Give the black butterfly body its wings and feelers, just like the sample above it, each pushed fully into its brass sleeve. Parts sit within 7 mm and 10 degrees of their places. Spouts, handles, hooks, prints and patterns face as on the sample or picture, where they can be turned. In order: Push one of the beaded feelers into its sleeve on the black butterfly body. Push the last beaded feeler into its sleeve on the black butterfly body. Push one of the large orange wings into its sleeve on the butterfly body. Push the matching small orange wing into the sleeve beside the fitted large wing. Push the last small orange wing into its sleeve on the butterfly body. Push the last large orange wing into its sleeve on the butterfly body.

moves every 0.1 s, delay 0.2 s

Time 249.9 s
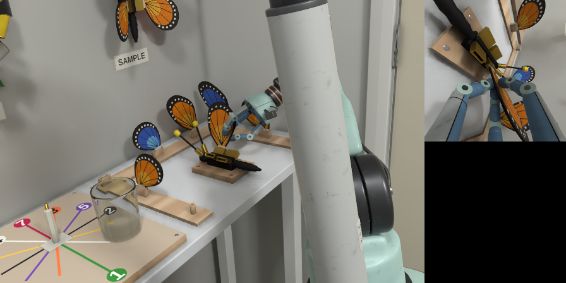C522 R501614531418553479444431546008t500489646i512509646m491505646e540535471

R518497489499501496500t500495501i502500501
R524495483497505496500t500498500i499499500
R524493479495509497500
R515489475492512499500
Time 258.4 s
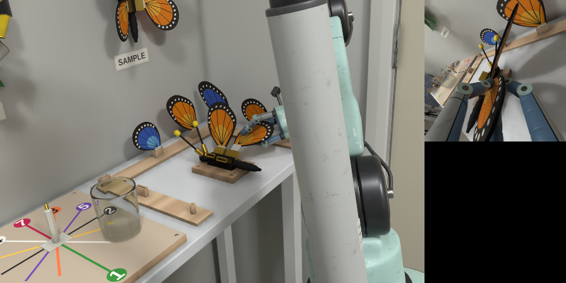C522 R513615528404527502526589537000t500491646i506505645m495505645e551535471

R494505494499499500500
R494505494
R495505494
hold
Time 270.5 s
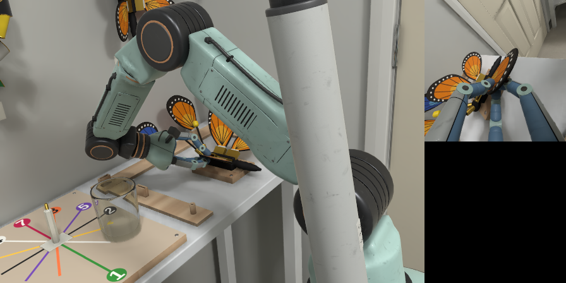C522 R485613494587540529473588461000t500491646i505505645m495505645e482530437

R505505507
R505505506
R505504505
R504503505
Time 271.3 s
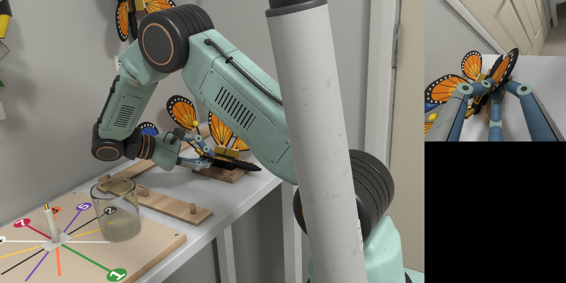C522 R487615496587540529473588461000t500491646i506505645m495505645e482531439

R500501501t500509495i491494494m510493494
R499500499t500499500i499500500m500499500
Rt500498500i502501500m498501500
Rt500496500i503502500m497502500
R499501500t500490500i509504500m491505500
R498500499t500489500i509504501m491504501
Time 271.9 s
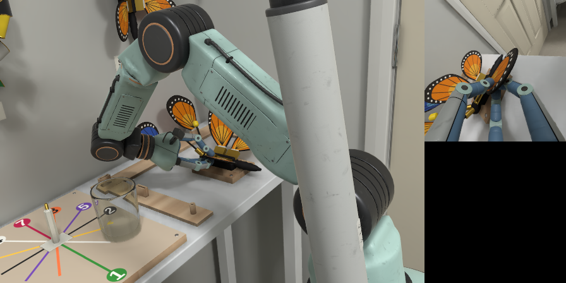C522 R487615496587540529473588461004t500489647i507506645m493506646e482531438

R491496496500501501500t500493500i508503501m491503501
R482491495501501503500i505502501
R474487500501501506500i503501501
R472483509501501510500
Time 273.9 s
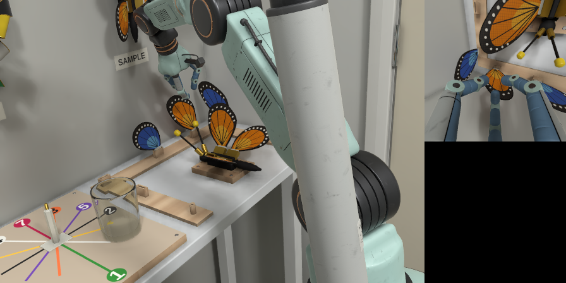C522 R472585557515589543412532465026t500479647i518511647m482510646e503528455

R493512513
R497505504
hold
hold
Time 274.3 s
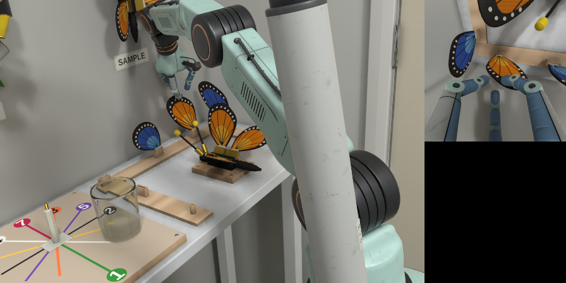C522 R467589566508590543410525465026t500479647i518511647m482510646e502536461

R501507502
R503515504
R505521506499499500500
R506524508t500505500i496497500m504498500
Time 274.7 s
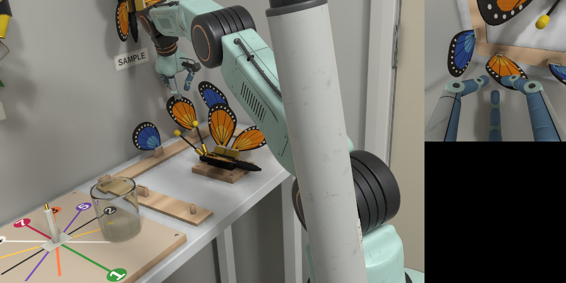C522 R467591566508590544410525465026t500479647i518511647m482510646e502536462

R507526509500500500500
R507525509t500505500i496497500
R506520507t500505500i495497500m504498500
R504514505t500505500i495498500m504498500
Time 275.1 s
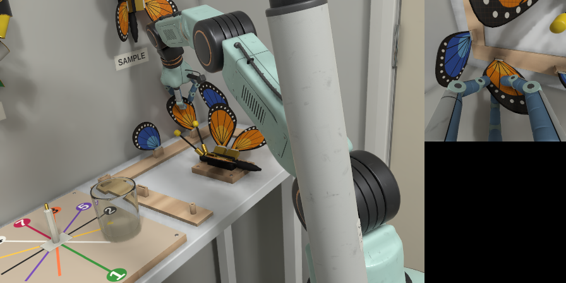C522 R470602570508590543410525465018t500483647i515509647m485509646e503540465

R501508503t500505500i495497500m504498500
Rt500505500i495497500m504498500
R499499501t500505500i495497500m504497500
Rt500505500i495497500m500500499
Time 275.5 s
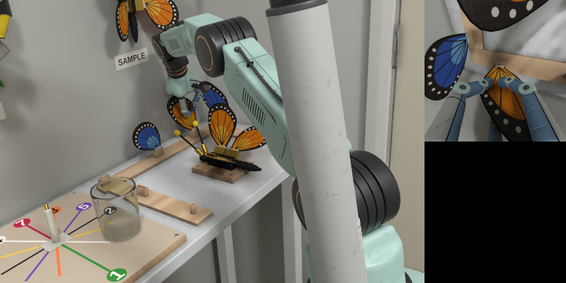C522 R471607572508590543410525465008t500488647i510506647m489507647e503542466

Rt500501500i498499499m502499499
Rt500507496i490495494m511494494
Rt500513492i483490487m520489488
R500499500t500517488i478488482m524486483
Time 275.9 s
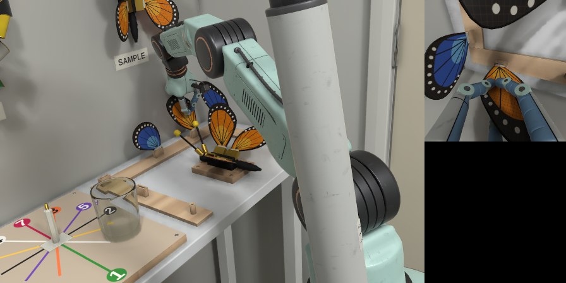C522 R471607572508590543410525465004t500491647i507504647m488507647e503542466

R499493500t500516489
R499485500t500516490i478489484
R499480499
R500479499
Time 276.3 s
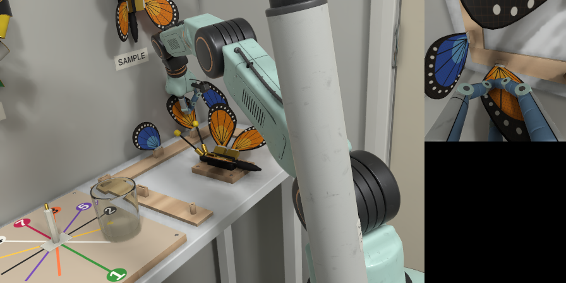C522 R471605572508590543410525465000t500493645i506502646m491506646e503542466

R500487500
hold
hold
R500494492502505501500
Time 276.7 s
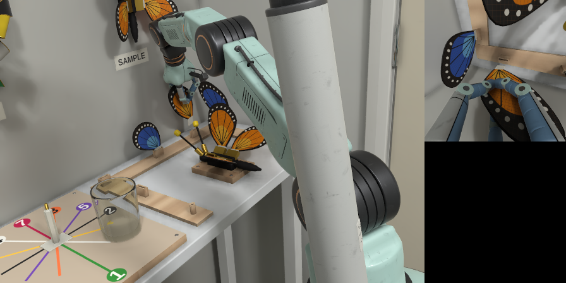C522 R471598572508590543410525465000t500493645i506502646m492506646e503541466

R500488484505510502500
R500486478507514502500
R501488475507516503500
R500488473507517503500
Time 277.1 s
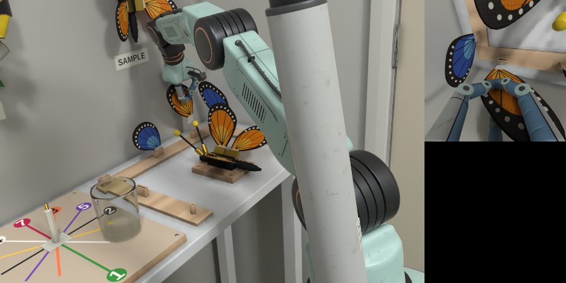C522 R471595567511588547406525475000t500493645i506502646m492506646e503532459

R499488471507518503500
R497487469507518503500
R496486469508517503500
R496485469508517502500
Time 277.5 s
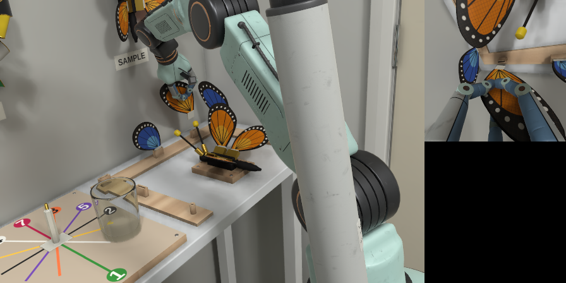C522 R471589555520583553402521503000t500493645i506502646m492506646e502522447

R495485469508518502500
R495487470509518502500
R496490472509517502500
R497493472509517502500
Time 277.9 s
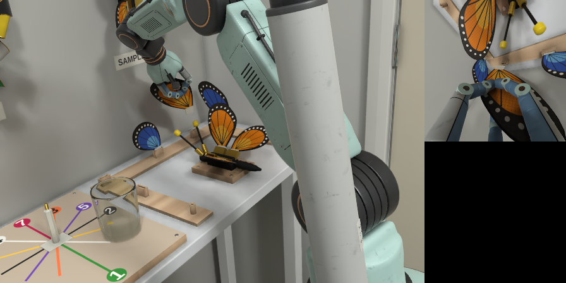C522 R470582542531577556406516531000t500493645i506502646m492506646e501516438

R498498473509517502500
R498502474508517502500
R499507474508517502500
R500513473508518502500
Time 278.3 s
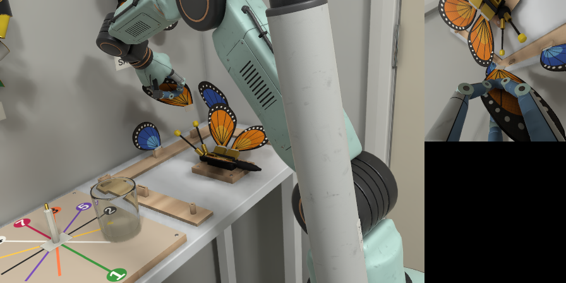C522 R469580530544569557417507555000t500493645i506502646m492506646e499514432

R500516472508518502500
R500520472508518502500
R501523472508518503500
R501525472508518503500
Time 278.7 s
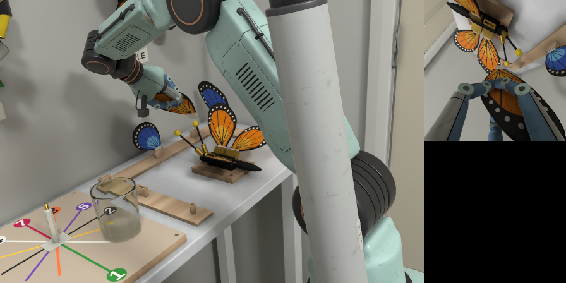C522 R469585517556564552434496575000t500493645i506502646m492506646e495516431

R502526473508518502500
R502525477508517502500
R503524482508515502500
R504520489506512501500
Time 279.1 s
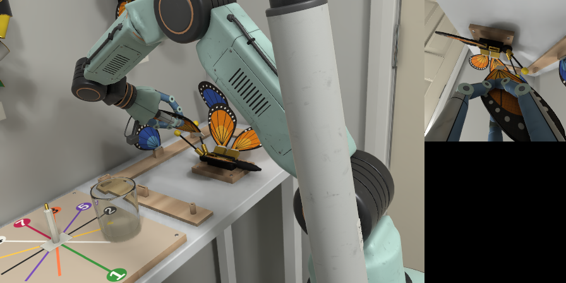C522 R470596505567560544456484589000t500493645i506502646m492506646e490520431

R504516495504509501500
R503509498502505501500
R501503499501502501500
hold
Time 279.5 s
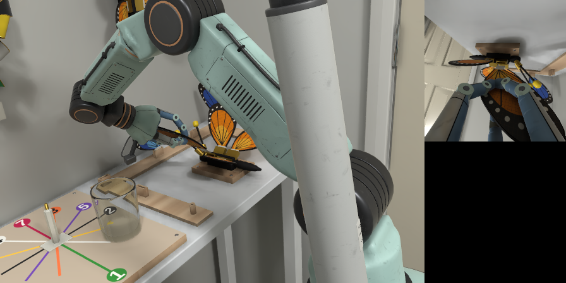C522 R472604501573557538471475593000t500493645i506502646m492506646e487523433

hold
R500500502
R501502503
R502503503
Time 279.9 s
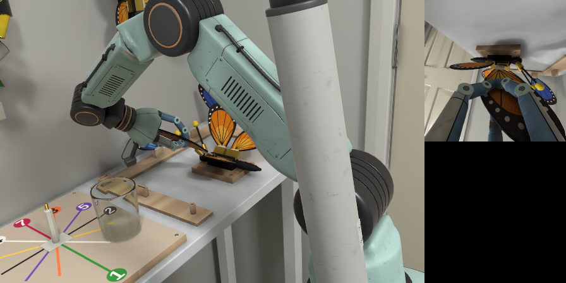C522 R472604501573558537473475593000t500493645i506502646m492506646e487523433

R502504503
R503504504
R503505504
R503505504
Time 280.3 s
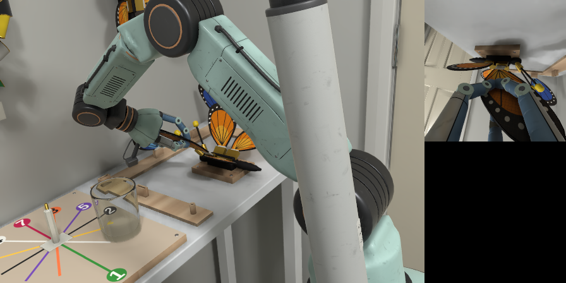C522 R473606502573558537472475593000t500493645i506502646m492506646e486524434

R504505504
R504505505
R504505505
R503505504
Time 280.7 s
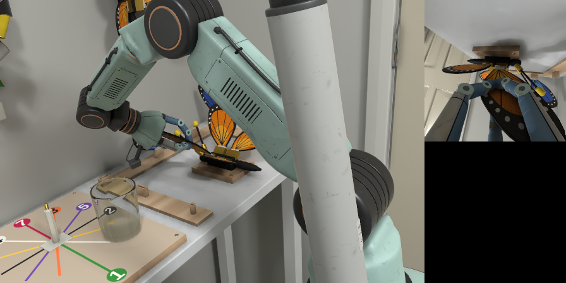C522 R474608504573558537472475593000t500493645i506502646m492506646e486525435

R503504503
R502503503
R502503503
hold
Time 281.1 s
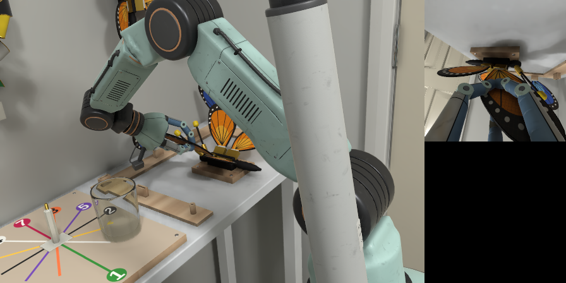C522 R475609505573558537473475593000t500493645i506502645m492505646e486525436

R503503503
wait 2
R501501501t500508496i488494493m511493494
R499499499t500501500i499500500m501500500
Rt500498500i502501500m498501500
R499500499t500496499i503502499m497502499
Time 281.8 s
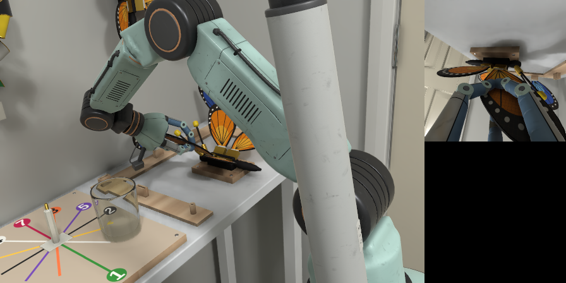C522 R475609505573558537473475593000t500493646i506502646m491505646e486525436

R499501499t500490500i510506500m491505500
R499500498t500490500i509507500m489505500
R500495492497499500500t500491501i508507501m492504501
R500489485495499501500m498501501
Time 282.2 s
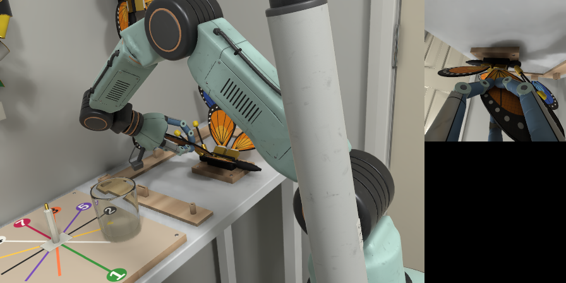C522 R475609505573558537473475593013t500486646i512505646m486509646e486525436

R500483478493499502500
R499479473492499502500t500493500i506504500m496502500
R502473471493501503500t500490500i509505500m492504499
R506468471494502504500i509505500
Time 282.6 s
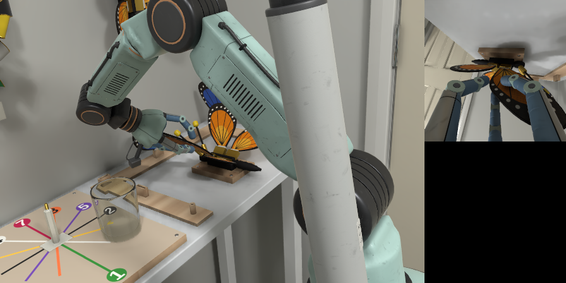C522 R474604497571562534471482594026t500479646i518510646m481511647e490519430

R513466476498501501500m495503500
R518468482502500498500t500498500
R517474487503499497500
R513480491503499497500
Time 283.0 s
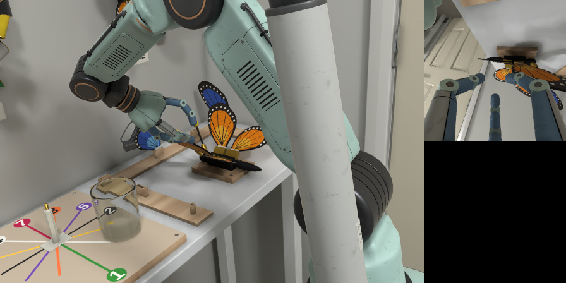C522 R478590486569566530472486595045t500470646i526515646m474515646e500509421

R507489495
hold
hold
hold
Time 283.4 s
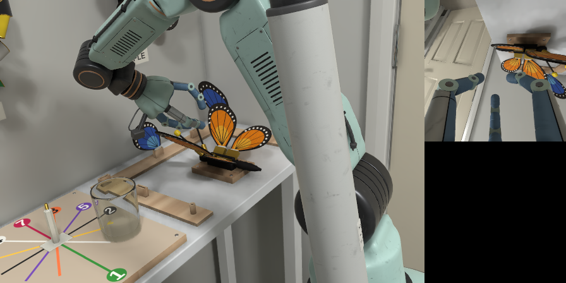C522 R483583482571563533470483594046t500469646i527516646m473515646e504506418

hold
hold
hold
hold
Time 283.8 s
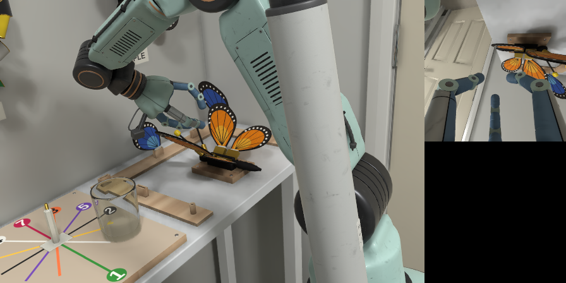C522 R483583482571562533471484594046t500469646i527516646m473515646e504506418

hold
hold
hold
hold
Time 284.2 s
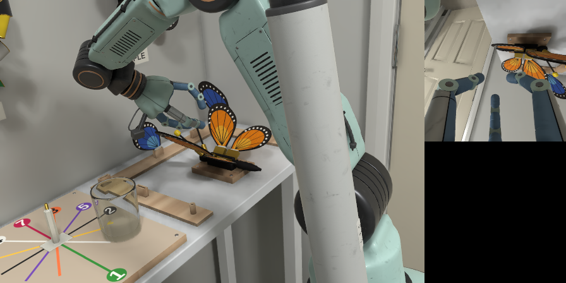C522 R483583482571562533471484594046t500469646i527516646m473515646e504506418

hold
hold
hold
hold
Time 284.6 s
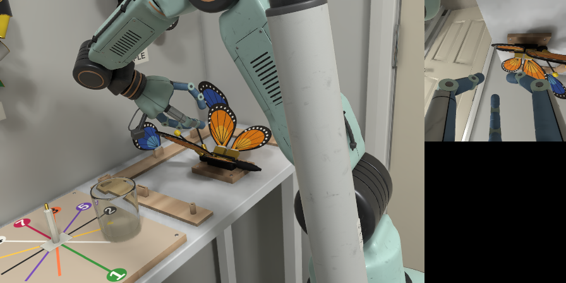C522 R483583482571562533471484594046t500469646i527516646m473515646e504506418

done
